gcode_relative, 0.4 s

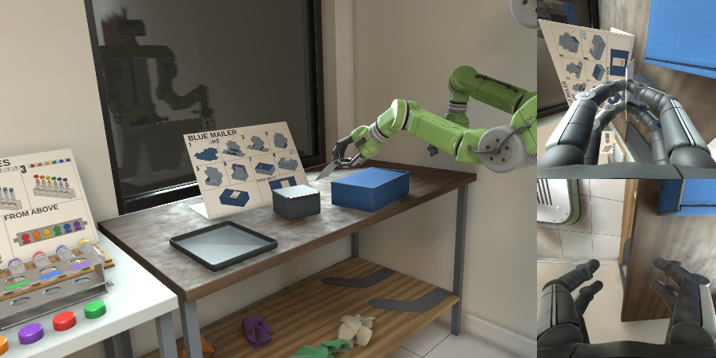R 504 -242 134, 15 2 -99, 98 14 16, 74, tips 18 -45 146, 18 45 147, -18 45 146, -18 -46 147. L 646 150 169, 82 10 -56, -56 -6 -83, 0, tips 18 4 145, 18 -5 146, -18 -5 146, -18 4 145. Base. Camera -193 1088 426, 77 -59 -24, -62 -78 -7

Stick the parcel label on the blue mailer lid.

T1 G91 G1 X-0.1 Y-0.3 Z-0.1
T2 G91 G1 X-16.4 Y-99.3 Z-2.8 A0.1 B-0.7 C0.5 S0.0
